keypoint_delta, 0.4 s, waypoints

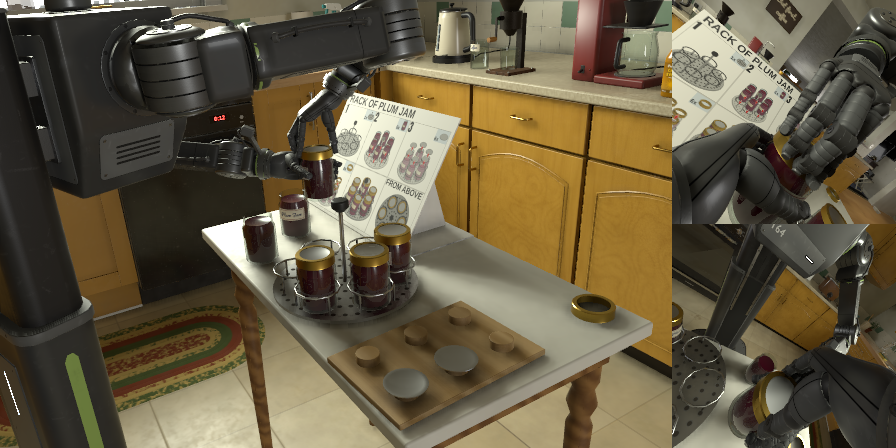R -59 313 1135, 0 100 -1, -99 0 -16, 61, tips 13 5 107, 18 79 107, 3 78 105, -10 78 102, -23 78 90. L -53 357 1132, 67 15 -73, -73 -2 -68, 62, tips 12 -2 105, 17 -82 107, 3 -72 106, -11 -74 103, -23 -76 91. Base. Camera 532, -3 39 92, 100 7 0

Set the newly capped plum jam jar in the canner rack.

R499500499486500492515500509t501532496i499485501m500489499r500499500l500500500 L495500495525500518497499503t501457493i500515502m500512498r500506500l500503501 B500500500
